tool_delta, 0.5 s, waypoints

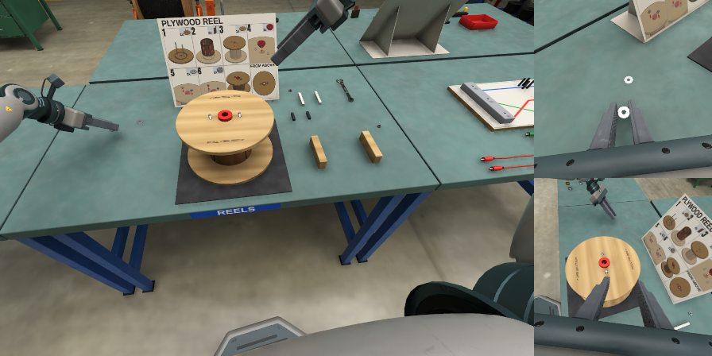R 33 271 593, -63 75 17, 27 0 96, 52. L -535 540 647, 27 76 59, 91 0 -41, 22. Base. Camera 1447, 0 79 61, 100 0 0

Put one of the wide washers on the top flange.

R500500500500500500500 L586646444491500511478 B500500500
